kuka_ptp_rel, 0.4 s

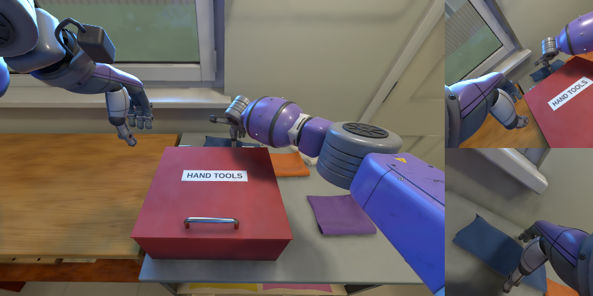R joints 101 10 -89 51 50 -62 63, 690 -55 899, -4 1 -100, 98 -20 -4, 96, tips 15 -9 124, 21 101 126, 3 103 125, -13 104 122. L joints 109 54 -54 131 75 -103 64, 425 162 1153, -4 0 -100, -100 8 4, 40, tips 15 -20 124, 21 -75 125, 4 -75 125, -13 -75 122. Torso joints 453. Base. Head 0 42. Camera 161 0 1345, 74 0 -67, 0 -100 0

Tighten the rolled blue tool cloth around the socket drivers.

R: PTP_REL {A1 -0.61, A2 -0.50, A3 -0.05, A4 -1.01, A5 -0.33, A6 0.72, A7 -0.08}
L: GRIP(40.1)
